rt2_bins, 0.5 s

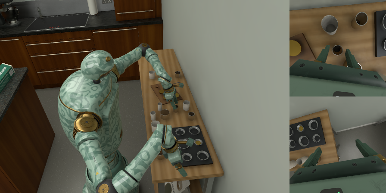R 502 -296 184, 38 7 -92, 18 -98 0, 110. L 481 246 56, 34 -6 -94, -17 -99 0, 51. Base. Camera 453 -898 1028, -12 78 -62, 99 10 -6

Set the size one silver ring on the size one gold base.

0 128 128 128 128 128 128 0 128 128 114 128 128 128 137 128 128 128
